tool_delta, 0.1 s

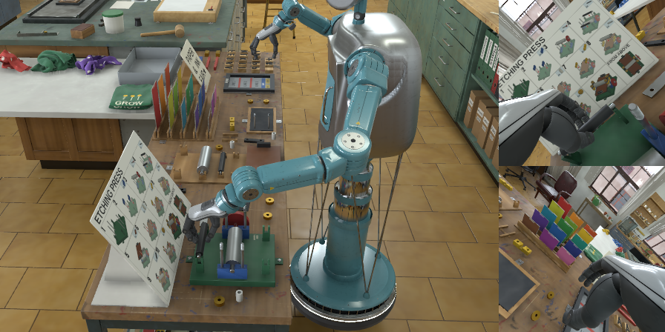R 66 739 2052, 0 100 0, -100 0 3, 60, tips 15 10 124, 21 84 125, 4 85 125. L -125 877 1041, -9 100 1, 100 9 -3, 15, tips 15 -31 124, 23 -61 126, 7 -61 125. Base. Camera 949, 0 53 85, 100 0 0

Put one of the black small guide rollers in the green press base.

R500500500t500500500i500500500m500500500 L500500505500500500485t502482494i498510497m500507497 B500500500
